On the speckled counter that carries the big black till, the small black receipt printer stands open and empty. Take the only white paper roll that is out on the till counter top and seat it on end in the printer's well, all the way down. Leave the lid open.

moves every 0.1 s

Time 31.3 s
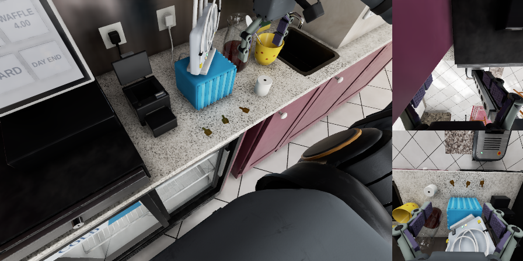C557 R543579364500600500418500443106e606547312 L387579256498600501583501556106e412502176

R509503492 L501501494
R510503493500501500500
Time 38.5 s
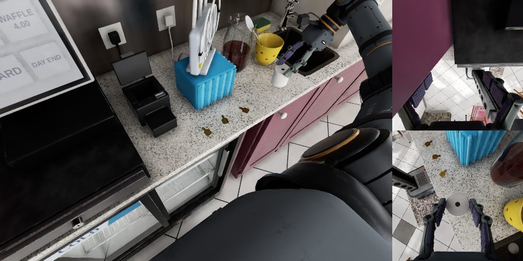C557 R576612392450585483485511598054e600568317 L387579256499600500583501556106e412502176

R445482459488493489500
R446485457490493489500
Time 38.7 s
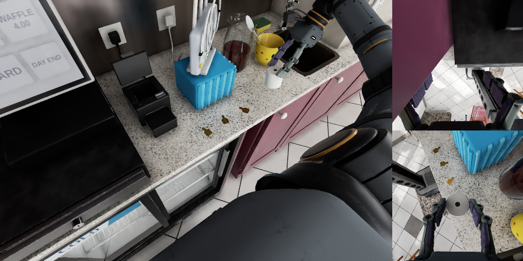C557 R567609386457587475482519597054e600568316 L387579256499600500583501556106e412502176

R448487456493495489500
R448489454495497490500
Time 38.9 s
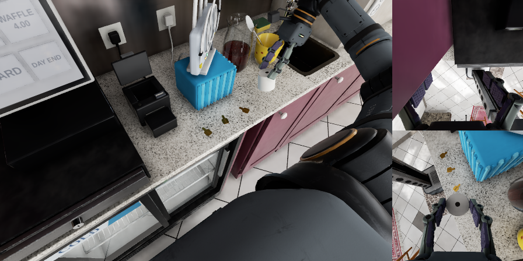C557 R558607381464588469480525595054e600569316 L387579256498600500583501556106e412502176

R449490453498498490500
R450491453500499491500
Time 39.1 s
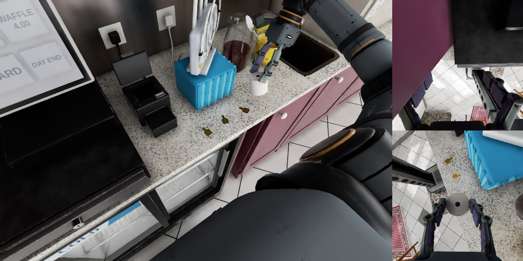C557 R550605374470590467480528594054e601569316 L387579256499600500583501556106e412502176

R450491455502501493500
R450491456505502495500
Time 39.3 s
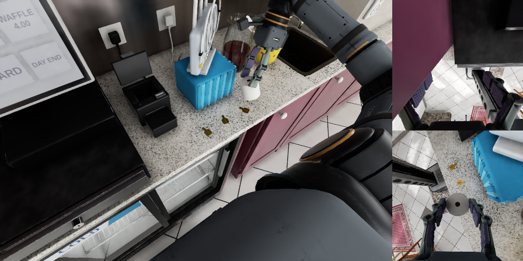C557 R541604368475591467481529594054e600570316 L387579256499600500583501556106e412502176

R449492459508504497500
R447492462510505499500
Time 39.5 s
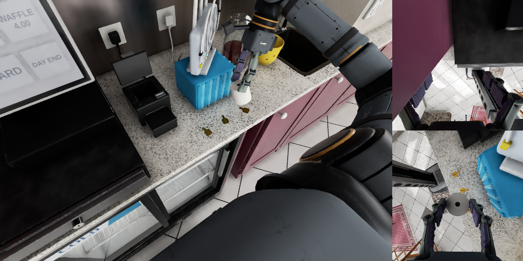C557 R532603361478593471483526595054e599572316 L387579256499600500583501556106e412502176

R444493466512507503500
R441493471514509506500
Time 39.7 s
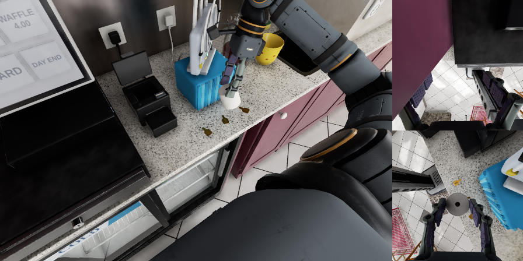C557 R523602356477595477486521597054e596577317 L387579256499600500583501556106e412502176

R438495480515511510500
R436495489515512513500
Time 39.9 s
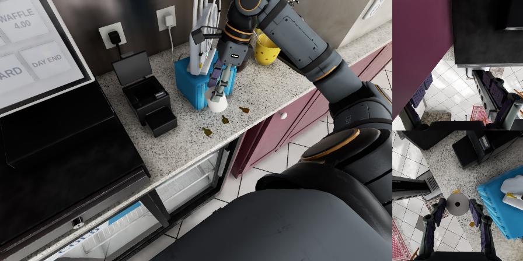C557 R513601352473595486491512599054e591585318 L387579256499600500583501556106e412502176

R435496500513513516500
R435496509511514517500
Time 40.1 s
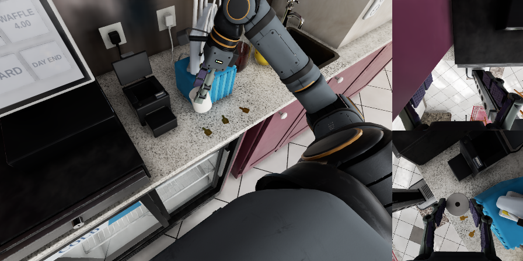C557 R502601352465593495496504600054e581594318 L387579256498600500583501556106e412502176

R435497516509515516500
R436498522507516515500
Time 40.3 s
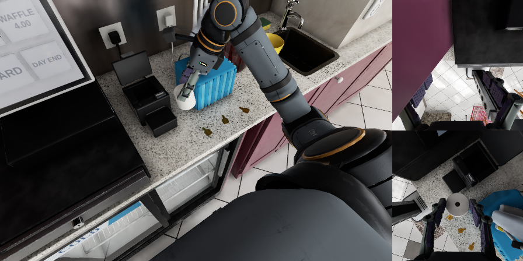C557 R491600354456590502504500600054e569603317 L387579256498600500583501556106e412502176

R438500525504516513500
R440500528503516510500
